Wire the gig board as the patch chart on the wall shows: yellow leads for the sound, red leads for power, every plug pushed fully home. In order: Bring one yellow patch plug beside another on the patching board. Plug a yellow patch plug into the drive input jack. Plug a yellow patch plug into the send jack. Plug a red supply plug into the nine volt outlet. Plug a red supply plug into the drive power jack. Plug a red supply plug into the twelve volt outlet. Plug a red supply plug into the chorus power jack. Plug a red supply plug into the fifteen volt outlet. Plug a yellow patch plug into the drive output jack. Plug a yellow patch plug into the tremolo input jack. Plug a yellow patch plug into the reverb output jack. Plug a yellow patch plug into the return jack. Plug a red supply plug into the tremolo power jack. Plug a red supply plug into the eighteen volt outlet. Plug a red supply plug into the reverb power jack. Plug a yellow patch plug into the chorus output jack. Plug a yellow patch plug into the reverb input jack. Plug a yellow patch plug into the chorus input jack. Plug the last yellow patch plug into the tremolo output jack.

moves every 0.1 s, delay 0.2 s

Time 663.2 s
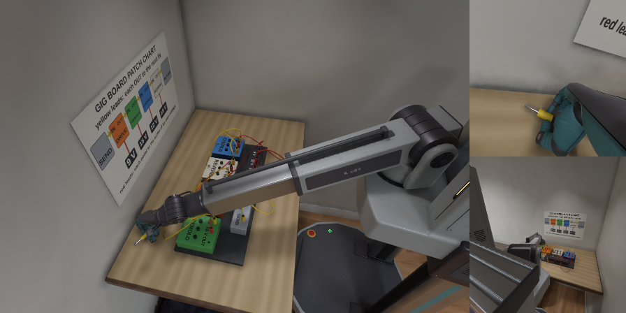C546 R417723371477593472421499562001t518532603i519559604m506536587r491531578l481532570e476669373

Rt500505498i500495497m500499498r500499497l501500499
Rt500509496i501491494m500498496r501499496l502499496
Rt500511495i502489493m500498496
Ri502488493m500498496r500499496l502500496
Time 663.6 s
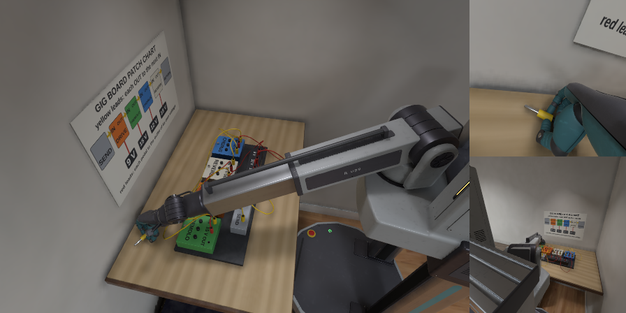C546 R417723371477593472421499562000t518534603i519558603m507536586r491531577l482532569e476669373

Rt500510495m500498496r500499496l502499496
R499503502m500498496r500499496
Rt500511494m500499496r500499496l501499496
Rt501511493m500499496r500499496l500499496
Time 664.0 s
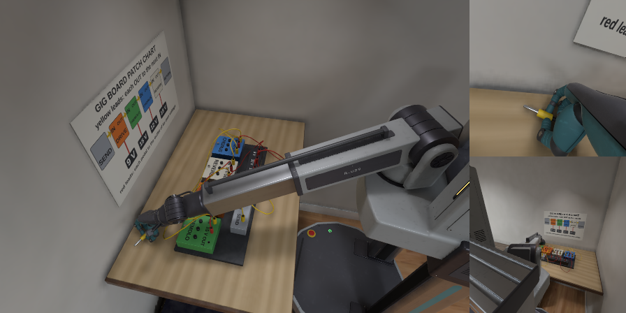C546 R417723371477593472421499562000t518535604i524557603m507533581r492530573l483531564e475669373

R499503501m500499496r500499496
R499498502500500499500m500499496r500499496l500500497
R500492502501500498500m500500496r500500496
R500482502502500498500t501509493i497490494
